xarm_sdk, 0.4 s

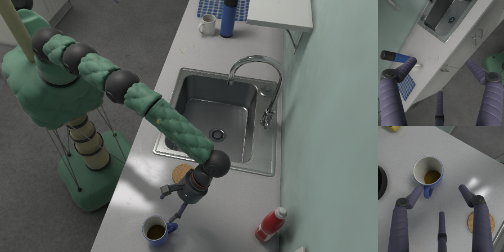R 77 -837 291, -55 15 -82, -17 94 28, 81. L 455 34 490, 31 -67 -68, -95 -26 -18, 102. Camera -70 -1102 1162, 36 46 -81, 79 -61 1
right.set_servo_cartesian([76.7, -837.1, 290.9, 160.9, -29.8, -159.9])
right.set_gripper_position(674)
left.set_servo_cartesian([455.3, 33.9, 490.0, -164.9, -45.5, -85.5])
left.set_gripper_position(850)

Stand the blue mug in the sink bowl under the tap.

right.set_servo_cartesian([70.1, -844.0, 287.1, 160.5, -29.7, -155.8])
left.set_servo_cartesian([455.3, 34.3, 490.0, -164.8, -45.5, -85.5])
